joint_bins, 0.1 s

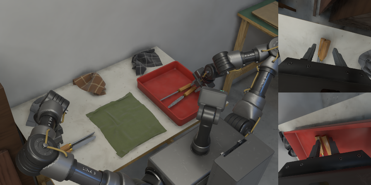R joints 161 56 -145 143 -64 0 77, 423 -384 37, 48 -5 -88, -88 0 -48, 29. L joints 141 43 -131 106 -79 33 52, 482 376 63, 1 0 -100, 100 -2 1, 56. Torso joints 455. Base. Camera -388 659 1212, 56 -46 -69, -61 -79 3

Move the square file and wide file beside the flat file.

123 127 136 118 124 144 123 85 128 128 128 128 128 128 128 129 128 128 128 128
